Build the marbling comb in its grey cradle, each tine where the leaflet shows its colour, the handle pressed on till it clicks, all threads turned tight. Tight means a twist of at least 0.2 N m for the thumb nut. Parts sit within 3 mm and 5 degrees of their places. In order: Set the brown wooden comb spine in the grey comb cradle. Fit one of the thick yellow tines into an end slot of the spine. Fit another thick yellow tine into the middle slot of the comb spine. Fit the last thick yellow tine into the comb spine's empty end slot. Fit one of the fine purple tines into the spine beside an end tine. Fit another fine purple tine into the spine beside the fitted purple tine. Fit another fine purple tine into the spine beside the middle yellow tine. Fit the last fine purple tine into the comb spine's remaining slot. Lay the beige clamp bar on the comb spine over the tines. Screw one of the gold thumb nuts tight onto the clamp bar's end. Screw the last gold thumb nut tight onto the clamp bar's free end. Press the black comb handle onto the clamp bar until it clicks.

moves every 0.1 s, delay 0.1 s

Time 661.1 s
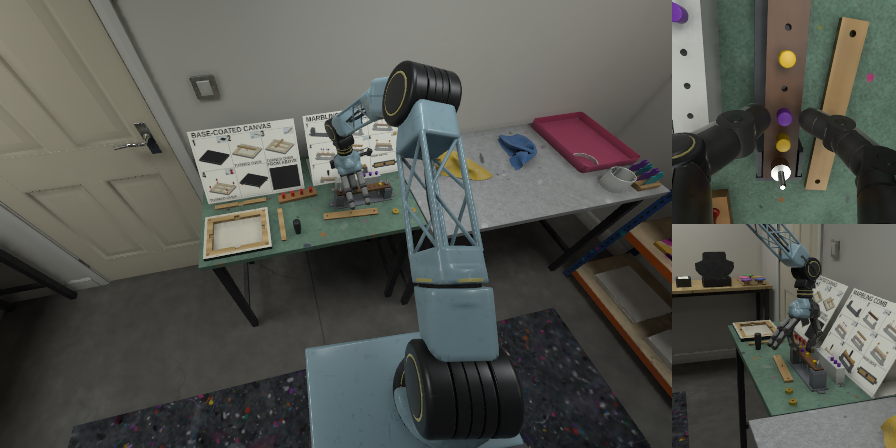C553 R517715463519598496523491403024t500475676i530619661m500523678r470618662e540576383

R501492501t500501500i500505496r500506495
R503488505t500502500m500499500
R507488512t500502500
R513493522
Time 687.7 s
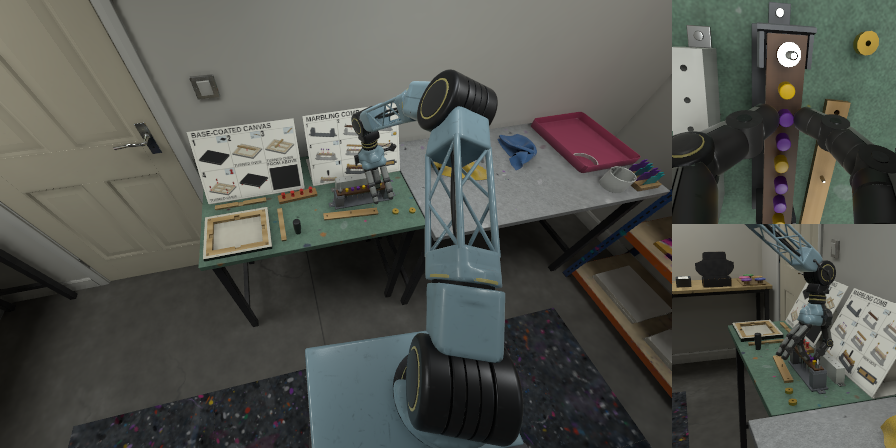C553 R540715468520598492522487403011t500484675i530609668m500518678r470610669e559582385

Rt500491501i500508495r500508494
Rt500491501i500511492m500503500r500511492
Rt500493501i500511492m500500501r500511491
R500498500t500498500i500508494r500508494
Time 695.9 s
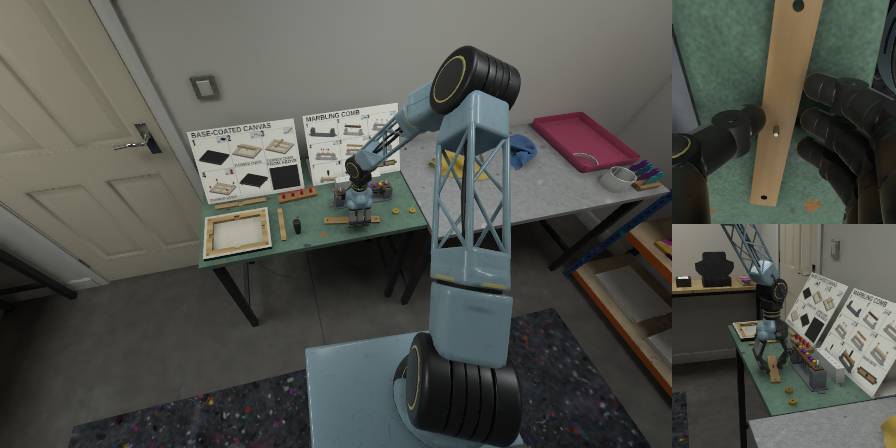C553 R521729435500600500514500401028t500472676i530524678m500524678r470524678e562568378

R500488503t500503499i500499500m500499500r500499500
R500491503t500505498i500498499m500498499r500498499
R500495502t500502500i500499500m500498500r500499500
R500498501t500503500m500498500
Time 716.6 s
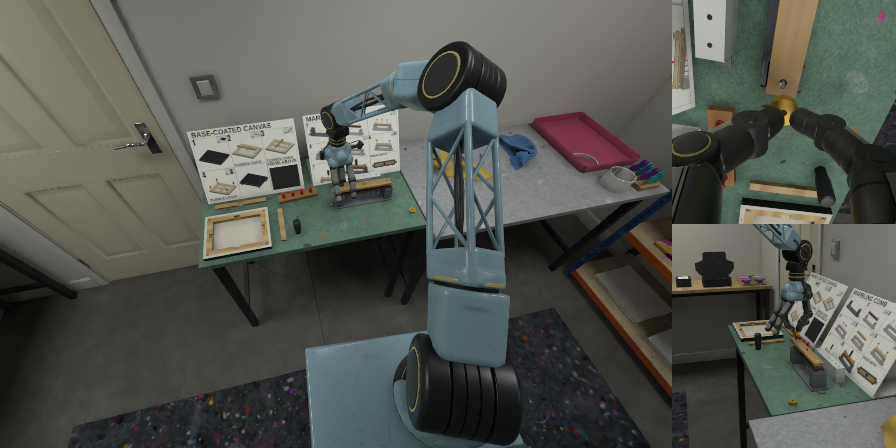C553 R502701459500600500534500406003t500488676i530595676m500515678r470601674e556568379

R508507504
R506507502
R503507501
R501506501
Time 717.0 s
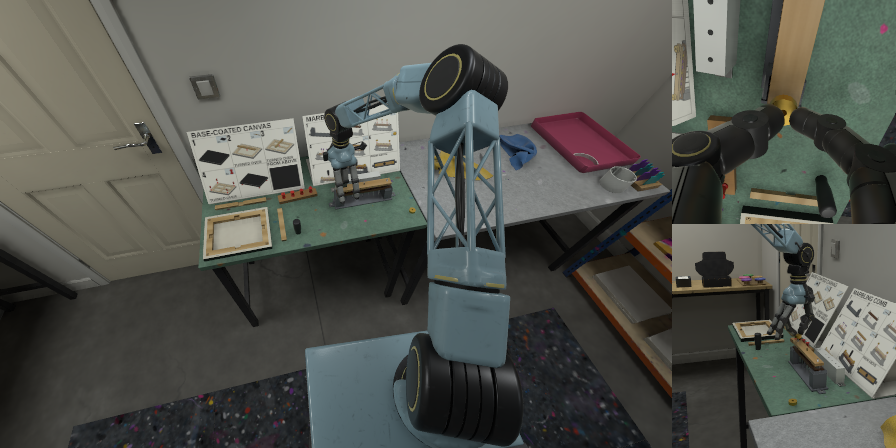C553 R505704460500600501534500406003t500488676i530595676m500515678r470601674e557570380

R500506501
R500505500
R500503500
hold
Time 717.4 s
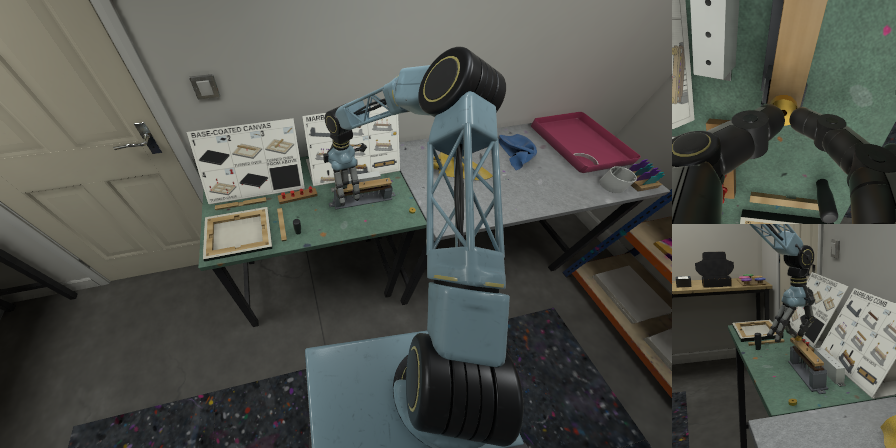C553 R505705460500600501534501406003t500488676i530595676m500515678r470601674e557571380

hold
R500503500500518500500
R500503500500536500500
R500503500500544500500
R500503500500545500500
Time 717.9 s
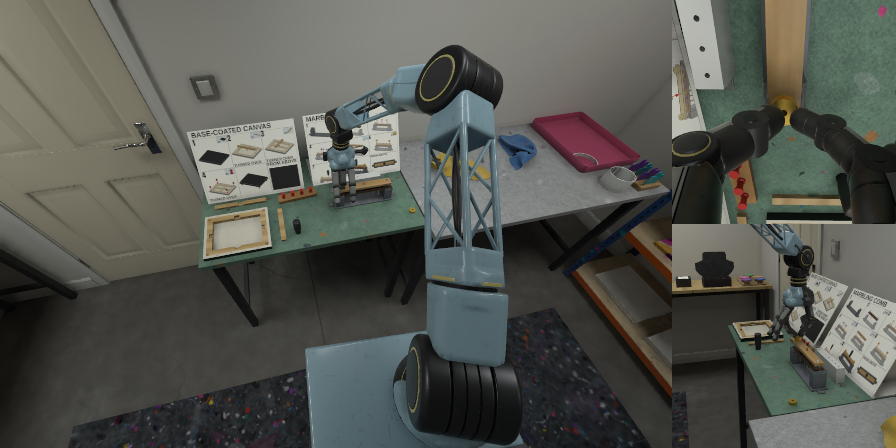C553 R505705460500600501502501400003t500488676i530595676m500515678r470601674e552568380

R500503500500545500500
R499503500500545500500
R499503500500545500500
R499503500500545500500
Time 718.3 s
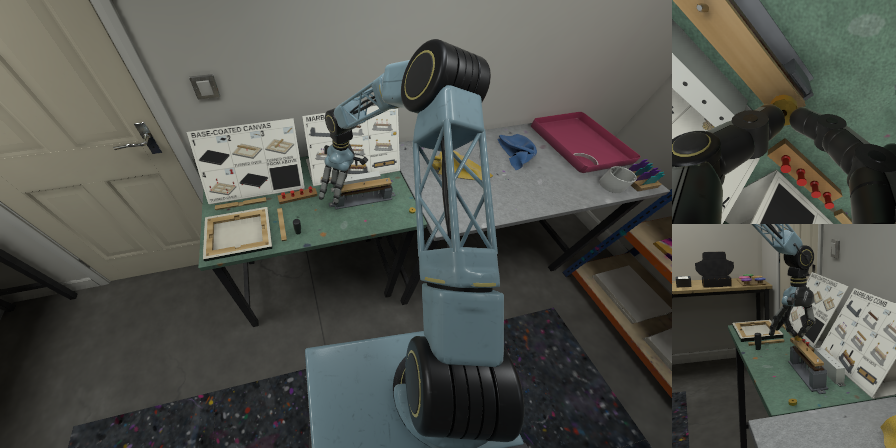C553 R505705460500600501434501425003t500488676i530595676m500515678r470601674e544565378

R499503500500544500500
R500503500500544500500
R500503500500545501500
R500503501500545501500
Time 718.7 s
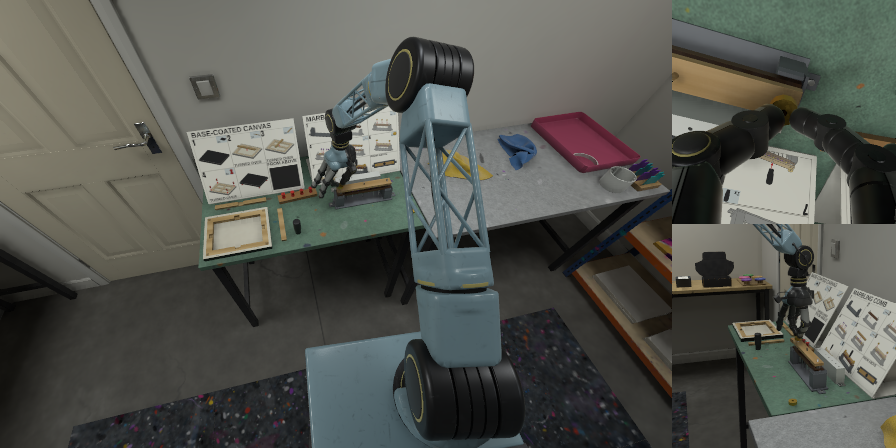C553 R505705460501600501404501472003t500488676i530595676m500515678r470601674e536563376

R500503501500545500500
R499503500500545500500
R499503500500544500500
R500503500500544500500
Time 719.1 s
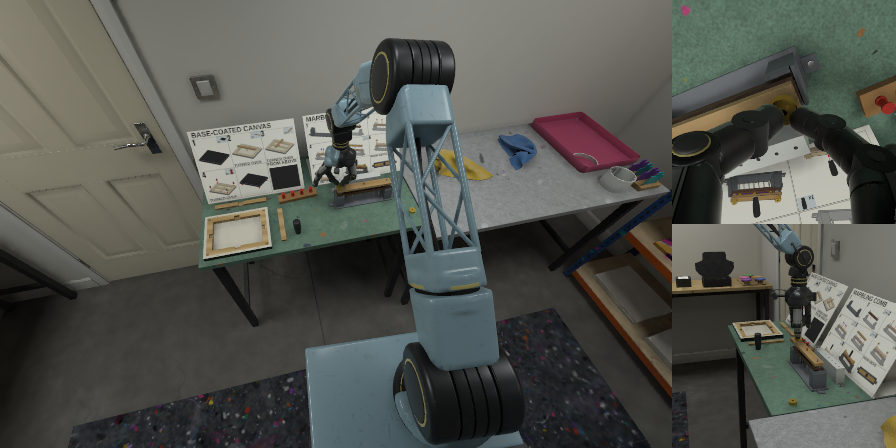C553 R505705460500600501407500537003t500488676i530595676m500515678r470601674e528562375

R500503501500545500500
R500503500500545500500
R500503500501545500500
R500503500501545500500
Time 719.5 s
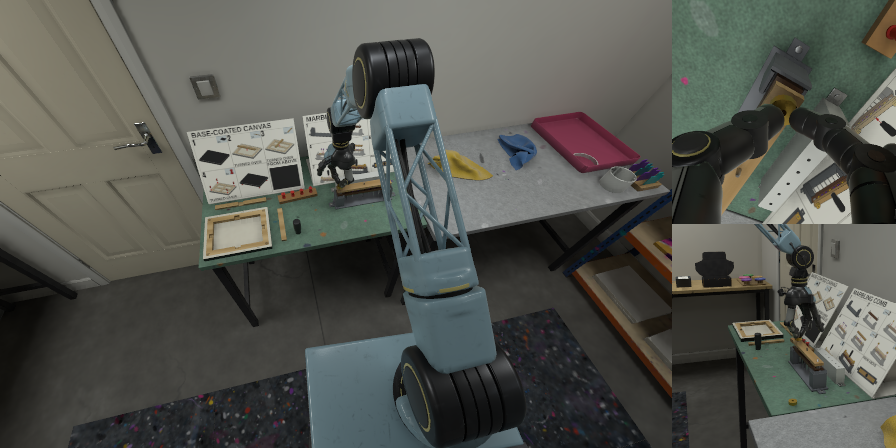C553 R505705460501600500449500586003t500488676i530595676m500515678r470601674e519562373

R500503500500544500500
R500503500500544500500
R500503500501545500500e477502494
R500503500501545500500
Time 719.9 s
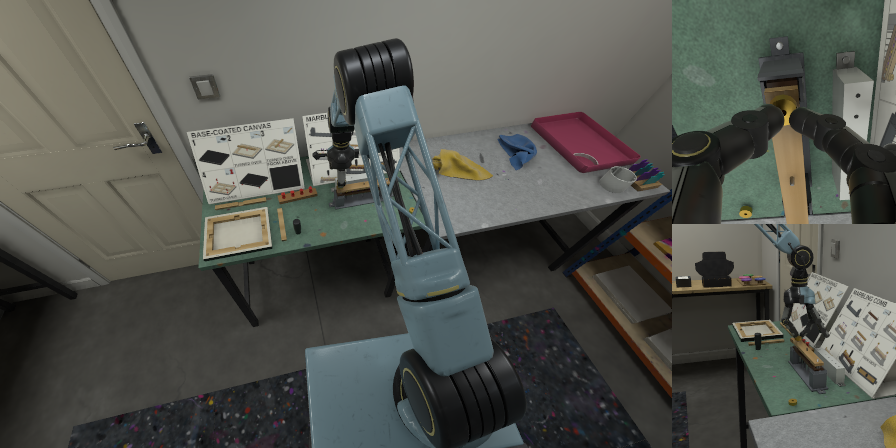C553 R505705460500600500511500599003t500488676i530595676m500515678r470601674e511563371

R500503500501544500500
R500504500500544500500
R500504500500545500500
R500503500500545500500
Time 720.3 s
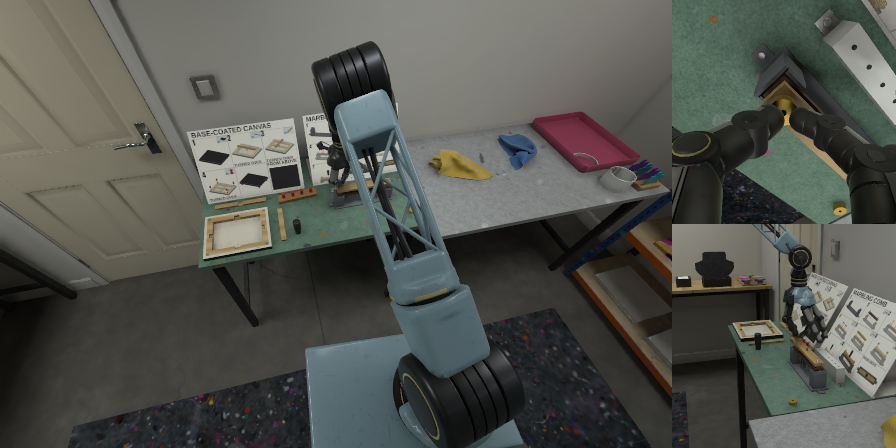C553 R505705460500600500575500566003t500488676i530595676m500515678r470601674e503565370

R500504500501545499500
R500504500501545499500
R500504500500545500500
R500504500500544500500e478509494
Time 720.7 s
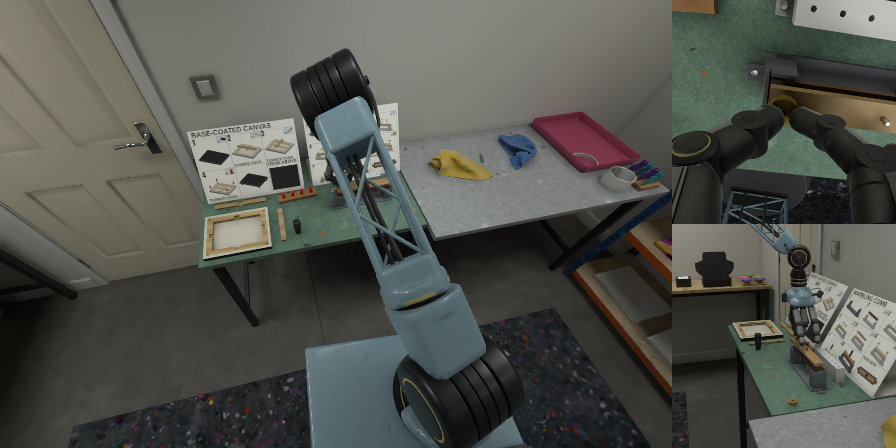C553 R505705460500600501599500515003t500488676i530595676m500515678r470601674e496568368

R500504500500544500500
R500504500500545499500
R500504500500545499500
R500504500500545500500
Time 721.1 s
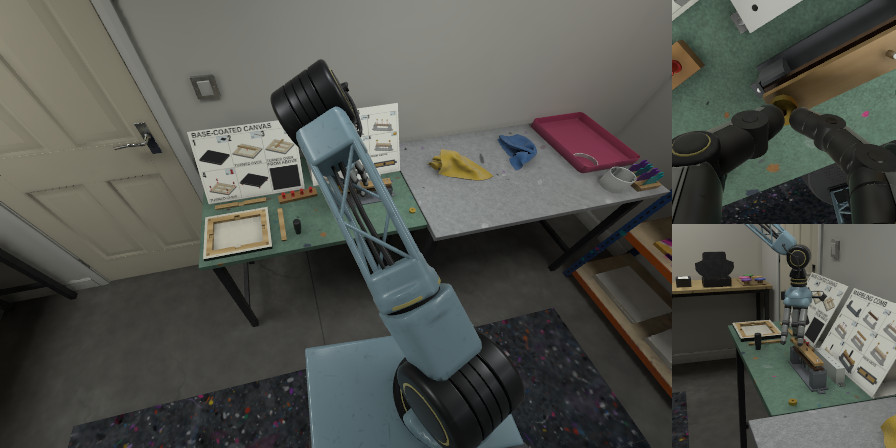C553 R505705460500600500587500451003t500488676i530595676m500515678r470601674e487572366

R500504499500545500500
R500504500500541500500
R500504500500526499500
R500504500500510499500
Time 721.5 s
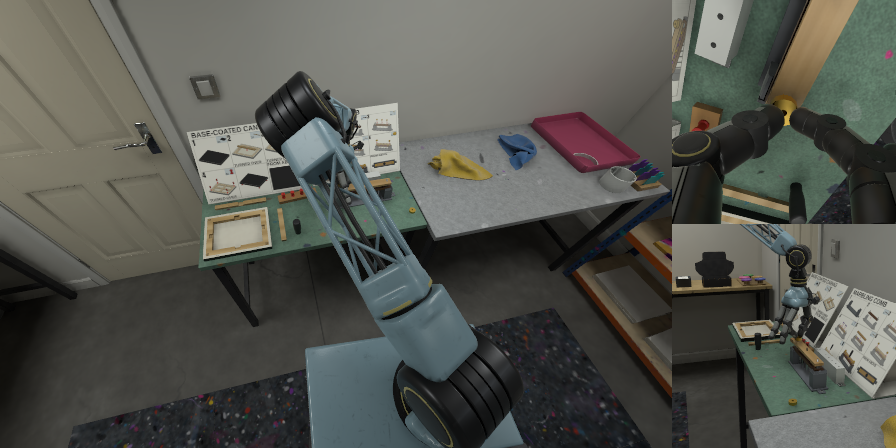C553 R505705460500600501544501410003t500488676i530595676m500515678r470601674e482575364

hold
hold
R500504500500499500500t500503498i500502499m500493497r500508495
R500504500500495500500t500495500i500514493m500500499r500509494
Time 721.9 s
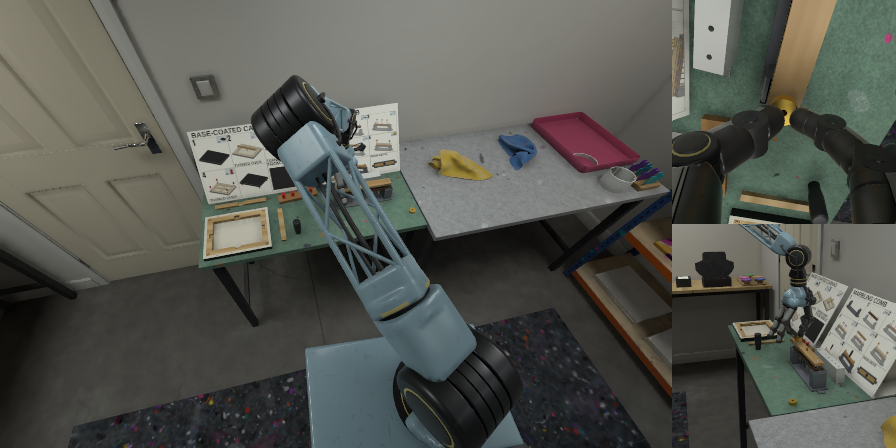C553 R505705460501600501542501409003t500488675i530596675m500515678r470603673e481576364

R500504500499480500500t500487500i500521488m500508500r500516489
R500503500499465500500t500484501m500511501r500521484e511493503
R501503500500457500500t500483501i500515489m500512501r500518486
R500502500500456500500t500488500i500511491m500506500r500509492
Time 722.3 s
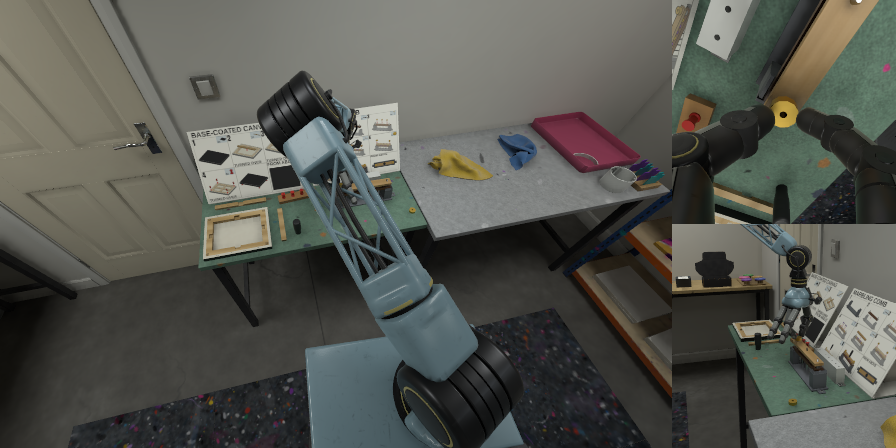C553 R505706460501600500576500435025t500475676i530616664m500524678r470621660e485573365

R500500500500457500500t500496500m500502500r500504496
R500501500500457500500
R500501500500457500500i500502498
R500500500500457500500t500501500
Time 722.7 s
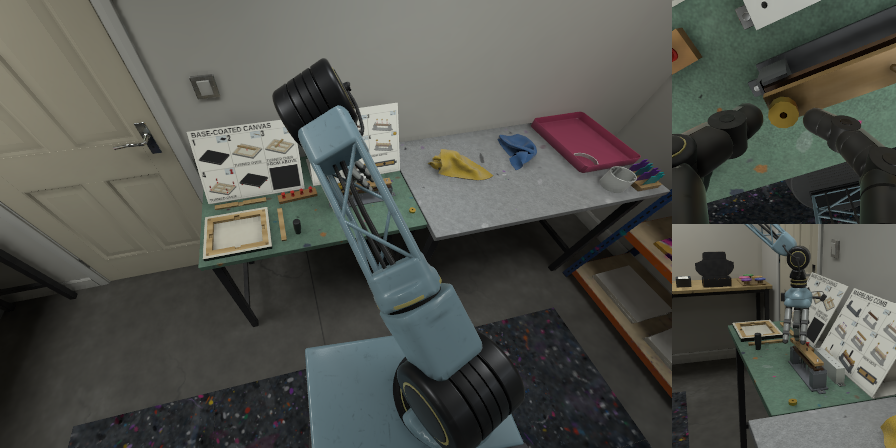C553 R505706460501600501600499494032t500471676i530624657m500526678r470625657e493569367

R501501500500457500500
R500501500499457501500e517492504
R500501500499457501500
R500501500500457500500
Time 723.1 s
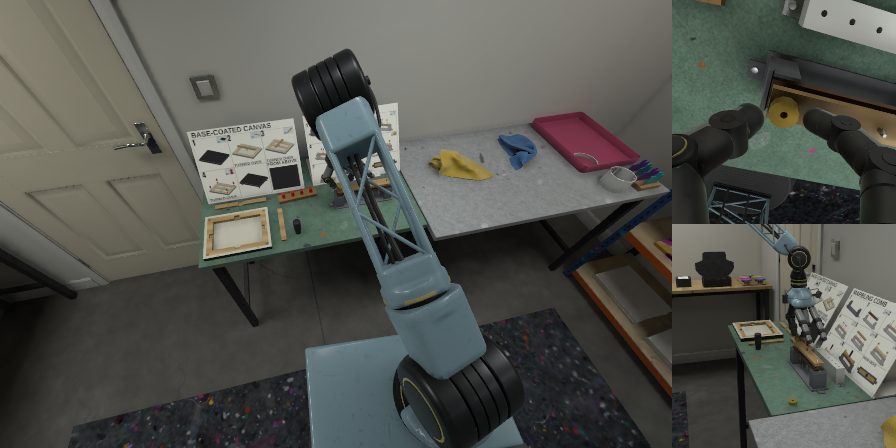C553 R505706460500600500579500562032t500471676i530625657m500526678r470625657e500566369

R500501500500457500500
R500501500500457500500
R501501501500458500500
R500501500500458500500
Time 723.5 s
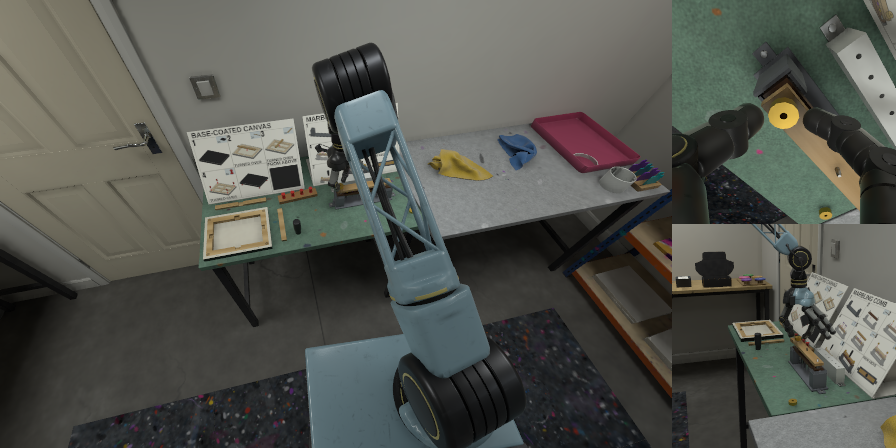C553 R505706460501600501534499594032t500471676i530625657m500526678r470625657e508564371

R500501500500457500500
R500501500500457500500
R501501500500457500500
R500501500499457500500
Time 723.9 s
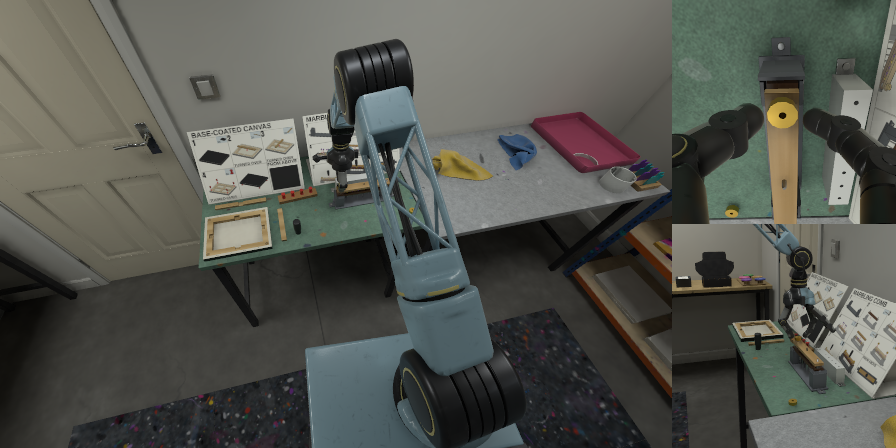C553 R505706460501600501470499595032t500471676i530625657m500526678r470625657e517563373

R500501500499457500500
R500502500500458500500
R500502499500458500500
R500501500500457500500
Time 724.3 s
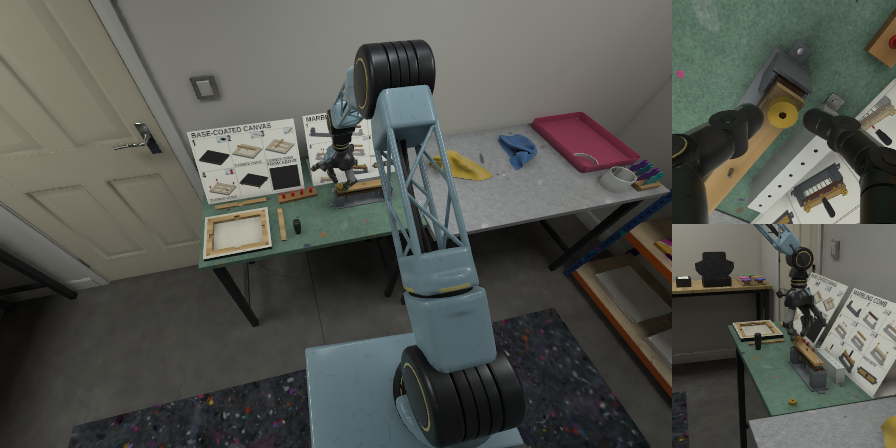C553 R505706460501600501419500559032t500471676i530625657m500526678r470625657e525563375

R500501500500457500500
R501501500500457500500
R500501500499457500500
R500501500499457500500
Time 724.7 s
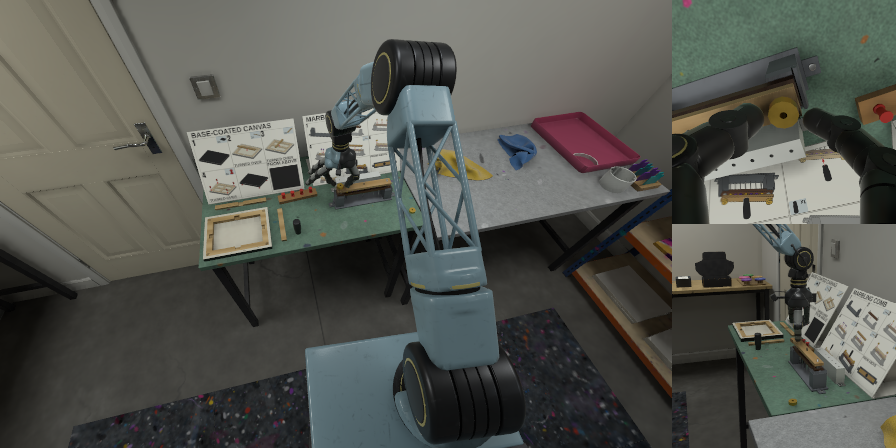C553 R505706460501600501400501498032t500471676i530625657m500526678r470625657e534564377

R500502500500458500500
R500502500500458500500
R500501500500457500500
R500501500500457500500e517503502
